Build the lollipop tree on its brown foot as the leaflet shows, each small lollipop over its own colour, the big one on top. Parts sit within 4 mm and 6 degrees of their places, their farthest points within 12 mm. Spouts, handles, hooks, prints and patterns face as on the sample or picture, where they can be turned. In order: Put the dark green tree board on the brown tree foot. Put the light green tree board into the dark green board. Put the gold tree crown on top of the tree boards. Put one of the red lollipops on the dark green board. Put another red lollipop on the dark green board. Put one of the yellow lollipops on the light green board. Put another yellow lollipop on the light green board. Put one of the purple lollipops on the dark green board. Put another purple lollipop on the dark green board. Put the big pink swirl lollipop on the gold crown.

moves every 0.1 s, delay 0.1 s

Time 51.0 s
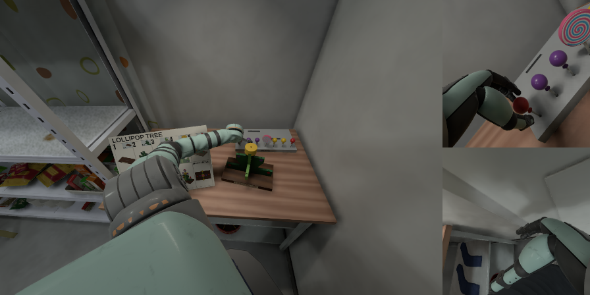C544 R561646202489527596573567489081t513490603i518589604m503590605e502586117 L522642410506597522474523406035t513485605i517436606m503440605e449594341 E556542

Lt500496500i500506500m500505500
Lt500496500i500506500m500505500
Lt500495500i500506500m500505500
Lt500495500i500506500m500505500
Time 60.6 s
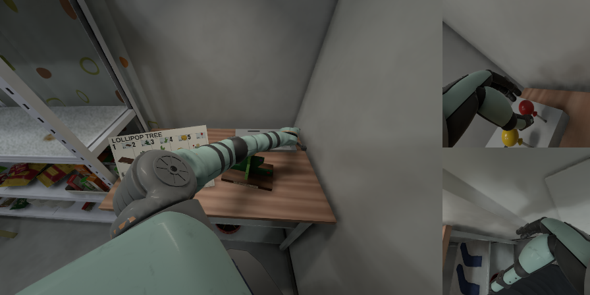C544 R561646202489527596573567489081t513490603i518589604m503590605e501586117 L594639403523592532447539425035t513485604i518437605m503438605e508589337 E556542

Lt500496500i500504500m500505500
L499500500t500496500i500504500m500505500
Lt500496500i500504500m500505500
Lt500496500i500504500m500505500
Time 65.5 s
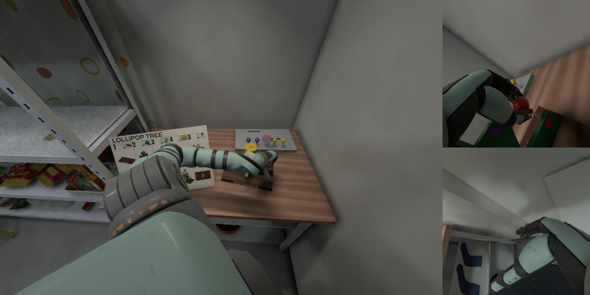C544 R561647202489527596573567489081t513490603i518589604m503590605e502586117 L551632357523593528433536435019t514478605i518446605m504447605e451596340 E556542

L500499500
Lt500493498i500504499m500503499
Lt500498500i500501500m500501500
L500499500500499500500t500501500i500499500m500499500
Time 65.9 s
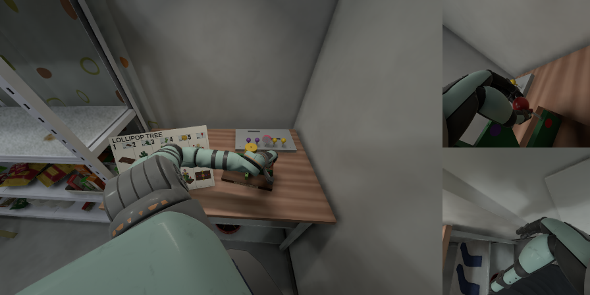C544 R561647202489527596573567489081t513490603i518589604m503590605e502586117 L551632357523593528433536435019t514478604i518446605m504447605e451596340 E556542

Lt500501500i500499500m500499500
Lt500502500i500498500m500498500
Lt500502500i500497500m500497500
L500497499t500505500i500494500m500493500
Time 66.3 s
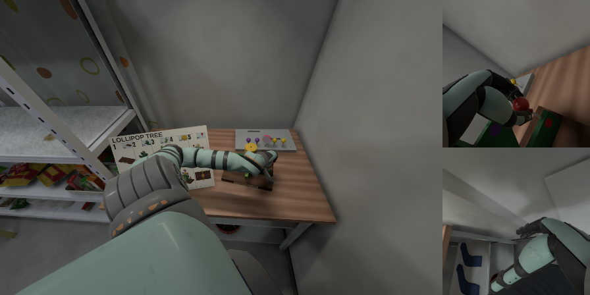C544 R561647202489527596573567489081t513490603i518589604m503590605e502586117 L551633357523593528433536435023t513480605i518444605m504445606e451597340 E556542

L499490497t500510500i500489501m500487500
L497483495m500488500
L496475494500498500500i499493500
L498469496501495499500t499503500
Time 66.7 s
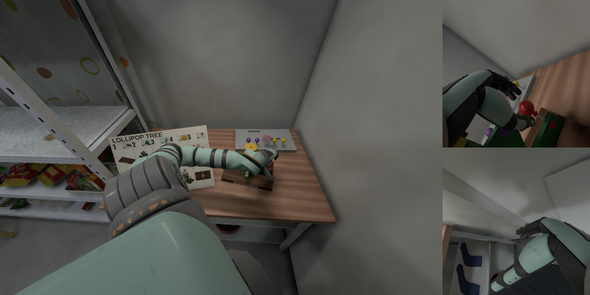C544 R561647202489527596573567489081t513490603i518589604m503590605e502586117 L550628355522593528434536434043t513489605i518433606m504432606e451596340 E556542

L509467505502492498500e519503504
L520468516503488498500e534506504
L529476526504486498500e544509502
L535486532504486498500e548507500
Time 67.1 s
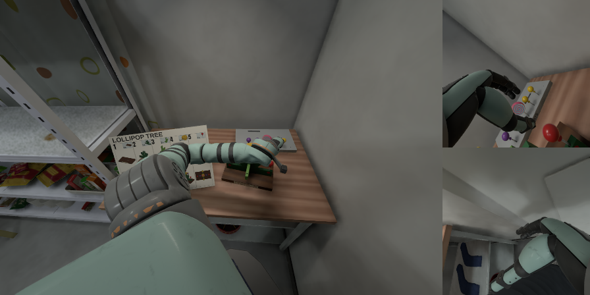C544 R562646202489527596573567489081t513490603i518589604m503590605e502586117 L555614360521592534445540427047t513491605i517431605m504431606e459597342 E556542

L536495535504485498500e547504498
L534501537504485497500e545500497
L531508537504485497500e542498496
L529515537504486497500e541497495
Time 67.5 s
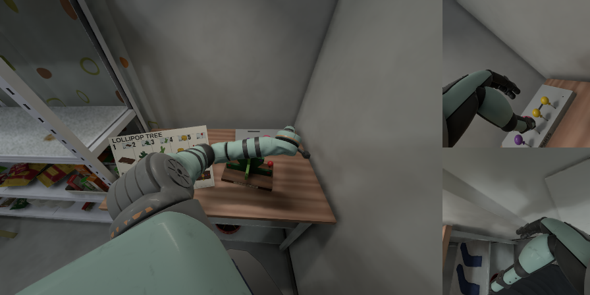C544 R561647202489527596573567489081t513490603i518589604m503590605e501586117 L570613376515589543464545418047t513491605i517431605m504431606e479599341 E556542

L525522537505486497500e539496493
L520527535505486497500e538494490
L514530531504487497500
L508530526503490498500
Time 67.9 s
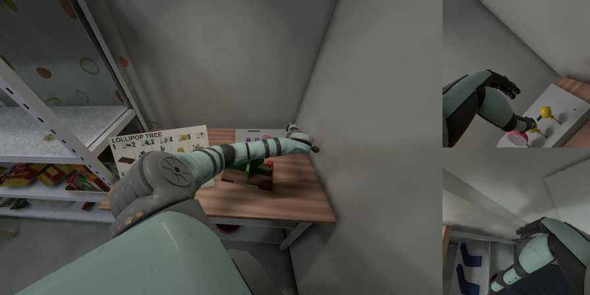C544 R561646202489527596573567489081t513490603i518589604m503590605e501586117 L580623392508586550484551415047t513491605i517431605m504431606e497596338 E556542

L503524518502494499500
L500516511
L499508506
L499501502500500499500
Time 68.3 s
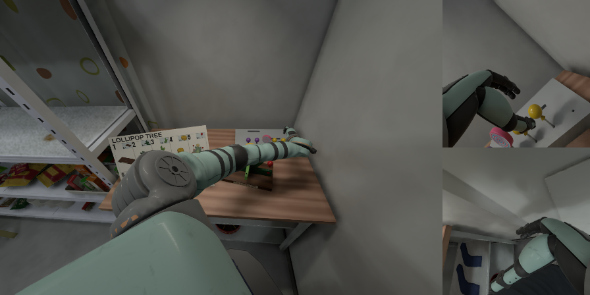C544 R561647202489527596573567489081t513490603i518589604m503590605e501586117 L582633399505585553492553416047t513491605i517431605m504431606e507594333 E556542

hold
L499499499
hold
hold
